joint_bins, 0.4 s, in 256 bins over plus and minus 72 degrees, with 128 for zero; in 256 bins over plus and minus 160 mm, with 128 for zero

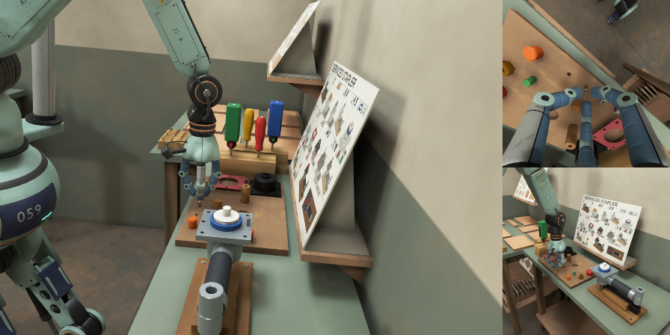R joints -26 31 115 -8 28 -84, 380 199 57, 0 -1 -100, -45 89 -1, 17, tips 0 -16 146, 14 8 146, -14 9 146. Torso joints 279. Base. Camera 747 -571 466, -28 89 -37, 94 33 8

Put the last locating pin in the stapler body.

128 131 128 127 125 128 30 128 128 128 128 128 128 128 128 128 128 128 128 128
